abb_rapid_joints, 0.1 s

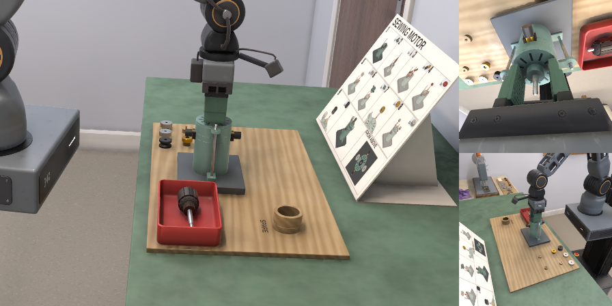R joints -14 18 116 0 46 9, 448 96 939, 1 1 -100, 8 -100 -1, 36. Torso joints 482. Base. Camera 505 -1205 1409, -2 92 -39, 99 5 8
MoveAbsJ [-13.7,17.6,116.2,0.4,45.6,9.1], vmax, fine, tool0;
g_MoveTo 36.1;
Set_torso [482.3];
Set_base [0.0,0.0,0.0];

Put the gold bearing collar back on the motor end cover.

MoveAbsJ [-13.7,16.7,115.9,0.4,46.8,9.1], vmax, fine, tool0;
Set_base [-0.1,0.0,0.0];
